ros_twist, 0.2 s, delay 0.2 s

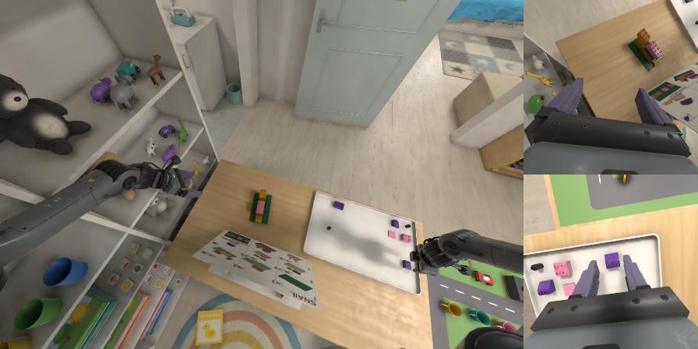R 94 -653 74, -18 -28 -94, -84 55 0, 45. L 613 173 235, 13 -54 -83, -96 -29 4, 94. Base. Camera 224 -17 890, 48 -13 -87, -26 -97 0

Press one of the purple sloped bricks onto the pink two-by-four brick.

right_twist: {linear: {x: 0.003, y: 0.002, z: -0.002}, angular: {x: 0.00, y: 0.00, z: 0.00}}
right_gripper: {position: 0.045}
left_twist: {linear: {x: 0.000, y: 0.000, z: 0.000}, angular: {x: 0.00, y: 0.00, z: 0.00}}
left_gripper: {position: 0.094}
cmd_vel: {linear: {x: 0.000, y: 0.000}, angular: {z: 0.00}}
